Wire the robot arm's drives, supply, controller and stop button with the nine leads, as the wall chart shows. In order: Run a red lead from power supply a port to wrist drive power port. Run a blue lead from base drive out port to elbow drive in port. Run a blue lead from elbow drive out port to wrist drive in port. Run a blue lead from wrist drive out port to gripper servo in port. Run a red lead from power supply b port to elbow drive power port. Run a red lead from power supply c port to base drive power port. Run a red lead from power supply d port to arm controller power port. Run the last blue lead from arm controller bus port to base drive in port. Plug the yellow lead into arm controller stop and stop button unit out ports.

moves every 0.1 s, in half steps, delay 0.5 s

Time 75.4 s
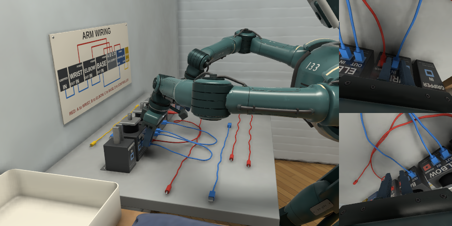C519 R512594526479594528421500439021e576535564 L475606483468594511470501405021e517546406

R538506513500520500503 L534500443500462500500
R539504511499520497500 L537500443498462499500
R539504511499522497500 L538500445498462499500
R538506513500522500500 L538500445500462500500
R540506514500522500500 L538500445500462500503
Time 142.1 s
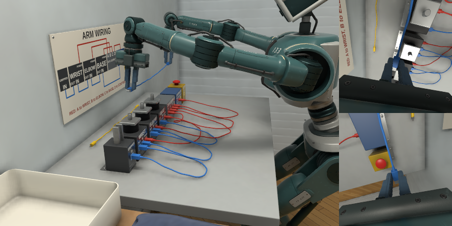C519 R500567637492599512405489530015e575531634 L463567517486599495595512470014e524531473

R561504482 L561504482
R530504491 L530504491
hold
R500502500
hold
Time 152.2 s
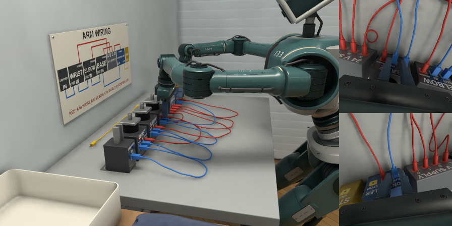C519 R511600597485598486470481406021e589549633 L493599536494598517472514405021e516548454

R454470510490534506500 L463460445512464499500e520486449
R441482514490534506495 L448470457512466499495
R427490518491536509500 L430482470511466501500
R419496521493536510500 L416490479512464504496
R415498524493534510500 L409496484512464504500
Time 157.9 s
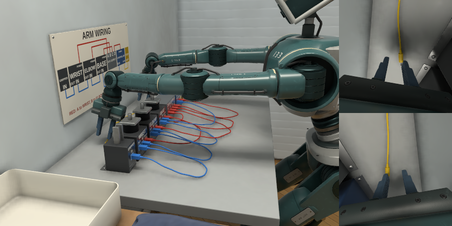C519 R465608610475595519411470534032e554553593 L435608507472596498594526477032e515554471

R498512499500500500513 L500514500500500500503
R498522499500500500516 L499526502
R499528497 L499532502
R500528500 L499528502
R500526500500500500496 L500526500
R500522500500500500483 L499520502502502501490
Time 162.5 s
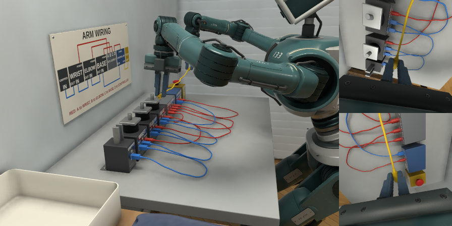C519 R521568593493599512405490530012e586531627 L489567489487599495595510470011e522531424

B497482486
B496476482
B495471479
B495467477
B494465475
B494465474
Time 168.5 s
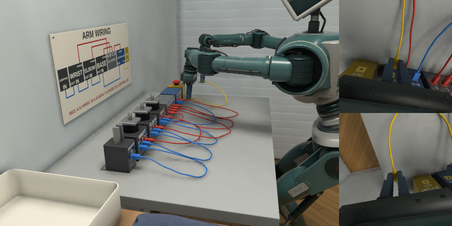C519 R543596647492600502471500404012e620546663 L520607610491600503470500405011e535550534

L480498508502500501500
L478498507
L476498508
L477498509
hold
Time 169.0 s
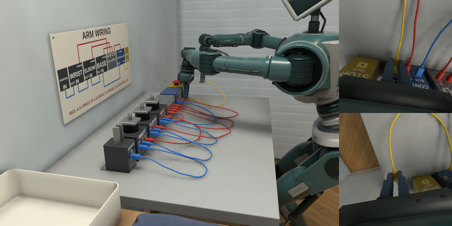C519 R543596647492600502471500404012e620546663 L517607611491600503470500405011e537551536

hold
L494500503
L502500501
L504500500
hold
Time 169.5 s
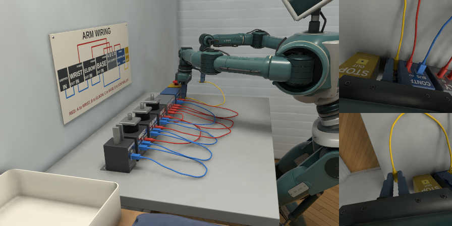C519 R543596647492600502471500404012e621546663 L515607612492600502470500405011e538551538

hold
L502500501501500498510
L502498501501500498507
L502496501
L500488500
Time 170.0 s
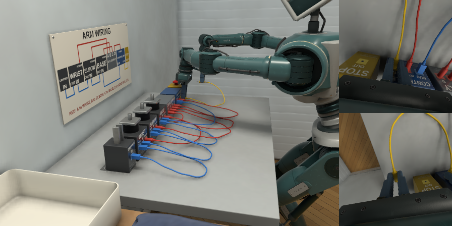C519 R543596647492600502471500404012e620546663 L515607612490599503470500405011e537551536

R498500499 L503468495
R493502492 L510450485500496500500
R479508471 L518454453500484500500
R465512450 L525470423500474500500
R456514437 L528480404500468500500
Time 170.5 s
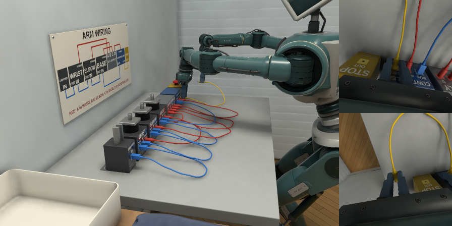C519 R543596647492600502471500404012e620546663 L516606612491600504470501405018e537551536

R456516437 L530482403498466499500
R459520445 L526484412498466499500
R464526456 L520488427498466499500
R472534472 L510494451498468499500e494486459
R481538485 L501498471498472499500e498492478
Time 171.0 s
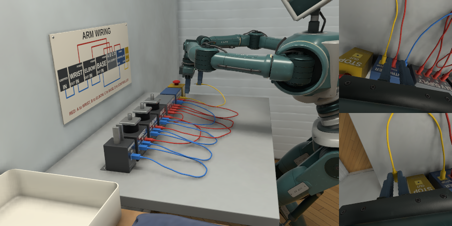C519 R536599638492600502471500404012e613546658 L521596597490599503486501401018e530544521

R491526495 L498500487500482500500e498500490
Le499502497
hold
R500500500
hold
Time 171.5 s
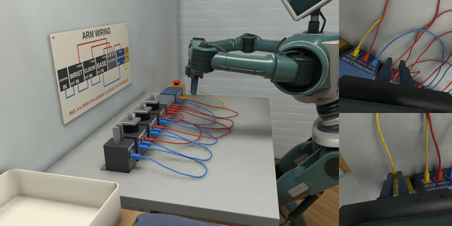C519 R528605628492600502471500404012e604549651 L525593581490599500513501401018e526542507

hold
R494500503
R488500505
R488500505
R488500505
R486500506
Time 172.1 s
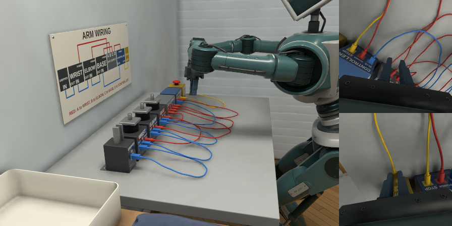C519 R527608628492600502471500404012e603551650 L524593580490599499518501402018e526542506

R484500505
R489500503501500503500
hold
hold
R497500501
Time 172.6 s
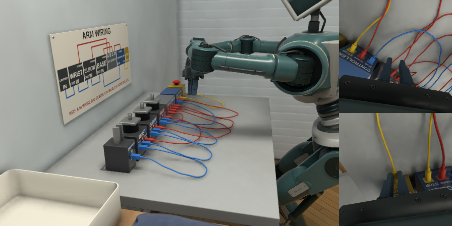C519 R524608630492600502471500404012e601551648 L524593580490599499518501402018e526542506

hold
R490500502
R484500505
R478498507
R474500507
R478500507
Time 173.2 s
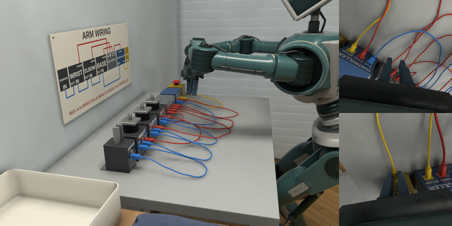C519 R523607630491600502471500404012e600551647 L524593580490599499518501402018e526542506

hold
hold
R494500503
R503500499
R505500498
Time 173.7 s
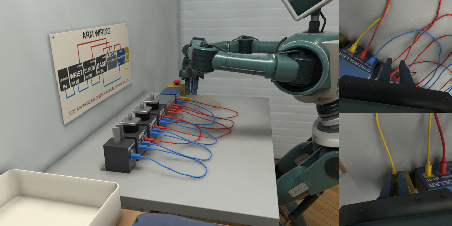C519 R521607631494600502471500404012e598551644 L525593580490599499518501402018e526542506

hold
hold
R501500498499500497510 L509498487499500502503
R501498498499500497507 L518498473498500504506
R500494500 L523498465499500506500
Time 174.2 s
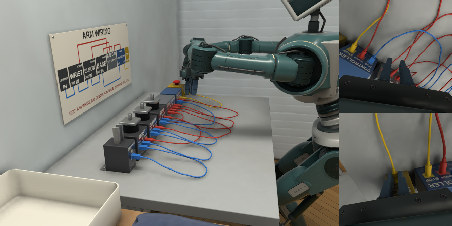C519 R521607631491600503471500404012e599551645 L524594580490599499518501402018e526542506

R502486501 L524498463498500508505
R510464498502500501500 L527498458498500508500
R521442495501500503500 L530498455497500510505
R545434487503500508500 L531496453497500510500
R571442481503500511508 L531496453497500510504
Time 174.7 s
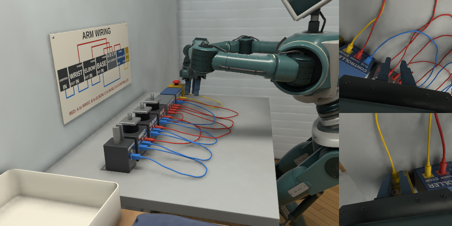C519 R521607630492600502471500404019e599551646 L527593577488599499518501402024e526541504

R590462479502500513500 L531496453498498508500
R600482478502500513516 L531496453496498507505
R604494478504500513500 L531498453495500509500
R604500478504500513509 L531498453497500510504e505486478
R604502478502500513500 L528496458498500508500
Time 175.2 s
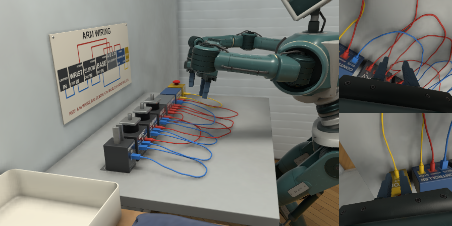C519 R528595628488599504471500404019e604546650 L534593565479598497518501402038e526540495

R604502478502500513506e573496529 L524496463499500506500
R593502481503500511500e565494523 L522498466497500505500
R576502483503500508500 L520498470497500505500
R543502491 L512500481498500504500
R515502497 L503500495499500502503
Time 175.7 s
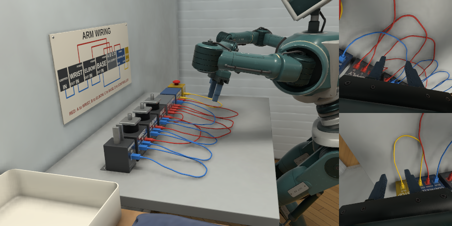C519 R555591622475596508471500404044e624543664 L542592552471595495518501402047e526538488

hold
hold
R500500500500500500500
hold
hold
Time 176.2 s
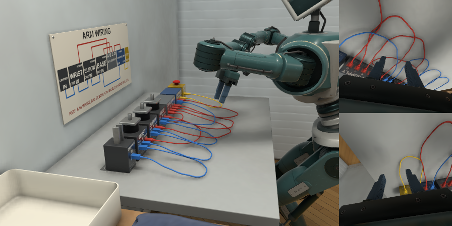C519 R573591618467594510471500404050e639542670 L547592545466594494518500402048e527536484

hold
hold
hold
hold
hold
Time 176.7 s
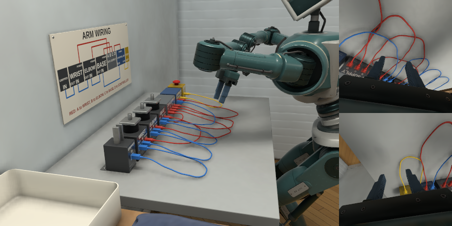C519 R573591618467594510471500404050e639543670 L547591545466594494518500402050e527536484

hold
hold
hold
hold
hold
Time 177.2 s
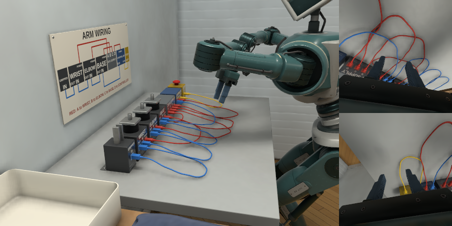C519 R573591618467594510471500404050e639543670 L547591545466594494518500402050e527536484

done
